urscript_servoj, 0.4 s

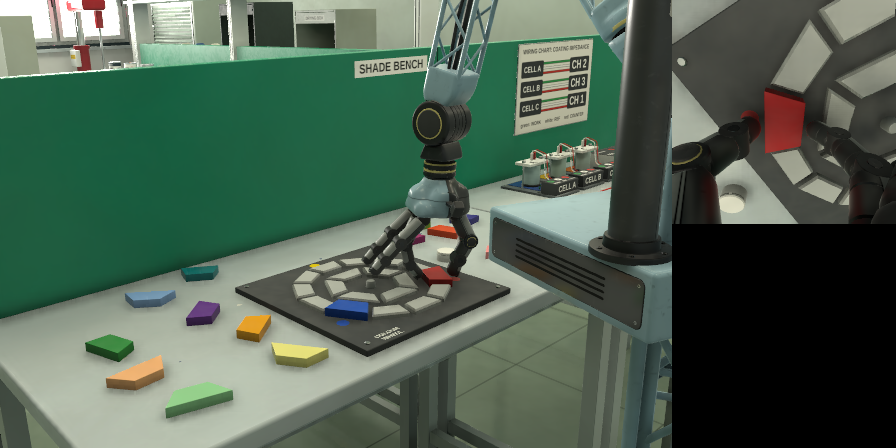R joints -12 31 6 136 -9 12 -52, 478 143 30, 1 3 -100, 20 98 3, 48, tips 0 -37 177, 30 125 157, 0 35 179, -30 125 157. Torso joints 581. Base. Camera -628 779 496, 89 -35 -29, -37 -93 -3
servoj([-0.2121, 0.5379, 0.1132, 2.3792, -0.1544, 0.2140, -0.9142])
rq_move(174)
set_thumb([0.000, -0.037, 0.177])
set_index([0.030, 0.125, 0.157])
set_middle([0.000, 0.035, 0.179])
set_ring([-0.030, 0.125, 0.157])
set_torso([0.581])
set_base([0.000, 0.000, 0.0000])

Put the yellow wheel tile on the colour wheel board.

servoj([-0.0838, 0.4572, 0.1560, 2.4048, -0.1597, 0.2738, -1.0508])
rq_move(160)
set_thumb([0.000, -0.041, 0.176])
set_index([0.030, 0.126, 0.157])
set_middle([0.000, 0.040, 0.179])
set_ring([-0.030, 0.126, 0.157])
set_base([0.000, 0.000, 0.0002])
